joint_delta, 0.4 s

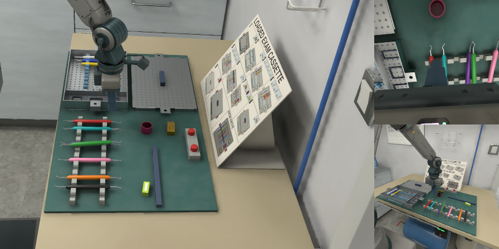R joints -26 31 -41 115 30 42 -31, 511 -50 90, 3 0 -100, -2 -100 0, 0. Torso joints 579. Base. Camera 493 -1229 949, 16 78 -61, 99 -12 10

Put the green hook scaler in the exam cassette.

R560505507480483519435520 B500500500
